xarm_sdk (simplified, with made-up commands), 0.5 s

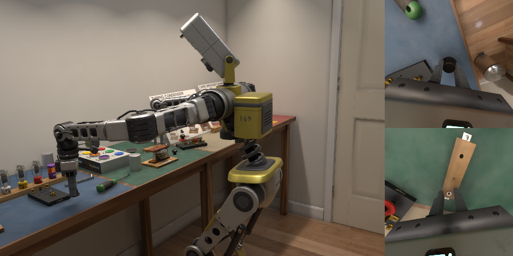R 539 -175 30, 0 0 -100, 93 37 0, 24. L 378 554 55, 0 0 -100, -71 71 0, 27. Base. Camera -539 1303 501, 49 -84 -21, -87 -50 -4
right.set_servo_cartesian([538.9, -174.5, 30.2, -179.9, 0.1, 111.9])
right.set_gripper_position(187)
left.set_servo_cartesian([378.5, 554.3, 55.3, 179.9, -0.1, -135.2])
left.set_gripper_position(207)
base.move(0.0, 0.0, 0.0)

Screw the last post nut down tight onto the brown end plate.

right.set_servo_cartesian([539.0, -174.5, 40.2, -179.9, 0.1, 111.9])
right.set_gripper_position(2)
left.set_servo_cartesian([378.4, 554.4, 55.3, 179.9, 0.0, -135.1])
left.set_gripper_position(91)
